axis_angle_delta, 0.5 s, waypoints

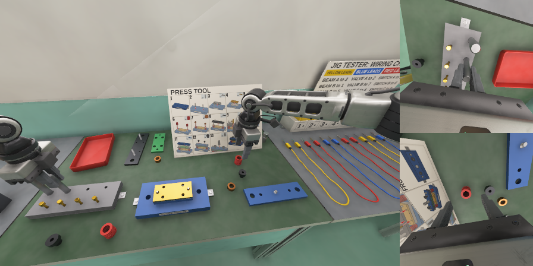R 493 -213 86, 0 0 -100, -100 -2 0, 68. L 415 420 88, 0 0 -100, 100 2 0, 15. Base. Camera 125 -9 477, 78 -8 -62, -10 -99 0

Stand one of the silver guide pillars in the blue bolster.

right position: 0.0 0.0 0.0
left position: 0.0 0.0 3.3; gripper: 0.0
base: 0.0 0.0 0.0
